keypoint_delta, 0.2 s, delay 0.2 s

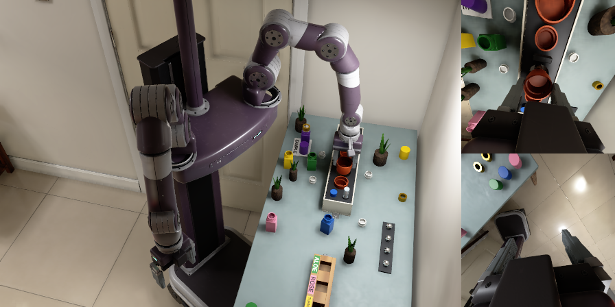R -201 1156 718, 0 100 0, -71 0 -70, 94. L 344 1290 1224, 1 100 0, 96 -1 -27, 56. Base. Camera 2210, -3 71 71, 100 5 0

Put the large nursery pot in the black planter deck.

R500500501 L500509501497499501505499498 B500500500
